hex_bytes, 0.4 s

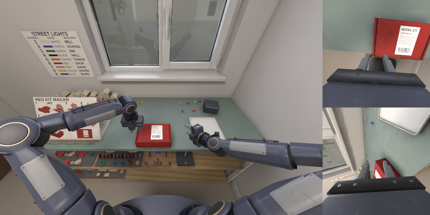R 165 542 430, -37 47 80, 19 88 -42, 41. L -151 520 403, 0 99 12, 100 -1 1, 40. Base. Head 0 40. Camera 1412, 0 65 76, 100 0 0

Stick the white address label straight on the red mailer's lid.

800800800800800800A1B7C642677D80F8A5807A2F800800800800800
